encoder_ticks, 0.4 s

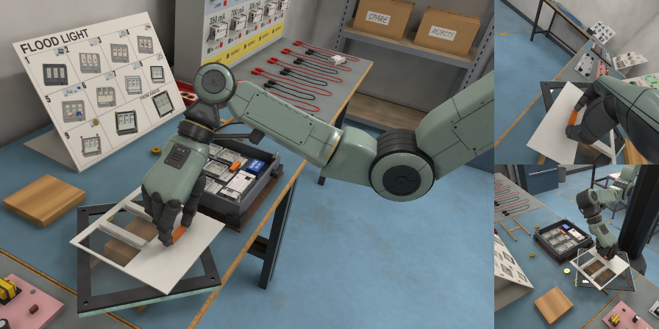R joints -19 27 79 38 -96 -72, 566 309 68, 0 3 -100, -15 99 3, 22, tips 20 28 149, 20 84 150, 8 52 78, -13 50 70. Torso joints 631. Base. Camera 219 691 576, 42 -71 -57, -81 -58 13
1829,2354,2951,2483,953,1232,22,20,28,149,20,84,150,8,52,78,-13,50,70,631,0,0,2048

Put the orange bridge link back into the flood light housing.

1857,2362,2994,2496,897,1244,7,20,35,147,21,77,148,8,53,76,-13,51,68,631,0,0,2048
